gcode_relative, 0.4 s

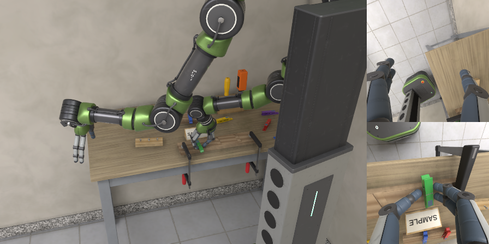R 421 94 41, 21 13 -97, 17 97 17, 22, tips 0 -21 145, 12 18 147, -12 19 147. L 470 591 164, 10 2 -99, 79 -61 7, 126, tips 0 75 145, 12 -74 147, -12 -74 147. Base. Camera -779 784 1038, 75 -38 -53, -46 -89 -1

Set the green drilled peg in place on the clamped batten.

T1 G91 G1 X-0.1 Y-0.3 Z0.6 A0.0 B0.0 C0.0 S0.0
T1 M100 (thumb) 0.0 0.0 -0.2
T1 M100 (index) 0.0 -3.9 0.1
T1 M100 (middle) 0.0 0.6 0.2
